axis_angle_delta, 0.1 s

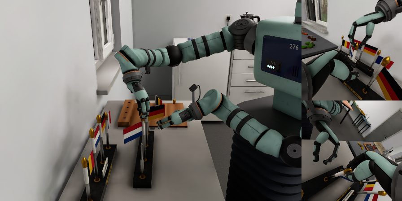R 548 -147 203, 0 -2 -100, 0 100 -2, 10, tips 12 28 104, 20 51 105, 5 50 104. L 472 -154 153, 42 -74 -53, -87 -50 0, 13, tips 13 -27 104, 18 -52 105, 4 -52 105. Base. Camera 841 601 589, -37 -85 -38, -92 40 -1

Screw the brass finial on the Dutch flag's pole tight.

right position: 0.0 0.1 -0.2; rotation: 0.01 -0.02 -1.00 27.7; gripper: 0.0; thumb: 0.3 1.2 -0.4; index: -0.1 -0.7 -0.3; middle: -0.1 -0.5 -0.2
left position: 0.1 0.0 0.0; gripper: 1.4; thumb: 0.0 0.0 0.0; middle: 0.0 0.0 0.0
base: 0.0 0.0 0.0
